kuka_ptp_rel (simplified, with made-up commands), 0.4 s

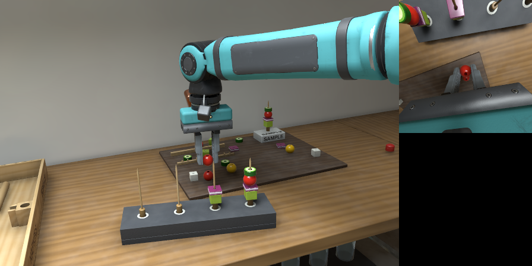R joints -41 7 89 0 83 33, 568 439 102, 0 0 -100, -14 99 0, 25. Base. Camera -182 475 419, 95 -3 -32, -4 -100 -5

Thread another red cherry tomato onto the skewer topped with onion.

PTP_REL {A1 -3.96, A2 -4.80, A3 0.82, A4 -0.19, A5 3.87, A6 -3.34}
GRIP(24.2)
